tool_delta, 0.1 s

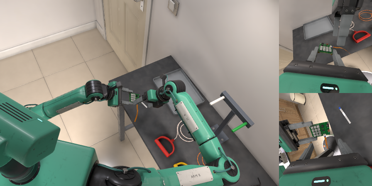R 67 999 580, -60 80 8, 79 57 22, 85. L 2 998 615, 74 63 23, 4 31 -95, 49. Camera 1159, 4 84 54, 100 -5 0

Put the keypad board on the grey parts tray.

R502498500502518500505 L500500500500500500490
